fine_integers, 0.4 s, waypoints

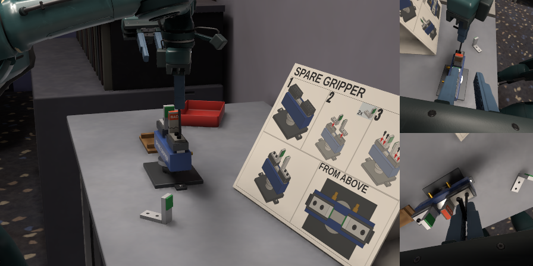R 455 11 192, 1 0 -100, -29 -96 0, 5. L 435 173 264, 0 -81 -58, -100 0 0, 26. Base. Camera 144 -1206 541, 27 91 -31, 96 -28 0
45491,1077,19205,-31056,4653,-116,460,43498,17345,26370,16432,-16551,8518,2575,0,0,0

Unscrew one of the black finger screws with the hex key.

45494,1434,19201,-29778,-10096,-28,0,43504,17318,26389,16429,-16554,8521,2575,-2,2,-2
